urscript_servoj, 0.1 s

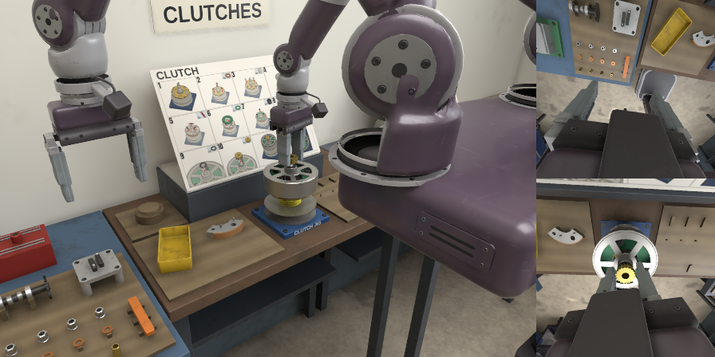R joints -25 45 25 76 0 34 12, 471 3 165, 0 0 -100, 22 -98 0, 38. L joints 37 24 22 97 0 37 -37, 374 429 269, 0 0 -100, 0 -100 0, 94. Torso joints 798. Base. Camera -197 532 532, 74 -51 -44, -57 -82 -1
servoj([-0.4351, 0.7804, 0.4430, 1.3311, 0.0016, 0.5866, 0.2099]) # right
rq_move(152) # right
servoj([0.6538, 0.4202, 0.3922, 1.6901, 0.0004, 0.6395, -0.6542]) # left
rq_move(0) # left
set_torso([0.798])
set_base([0.000, 0.000, 0.0000])

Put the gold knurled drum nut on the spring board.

servoj([-0.4360, 0.7803, 0.4433, 1.3290, 0.0029, 0.5895, 0.6680]) # right
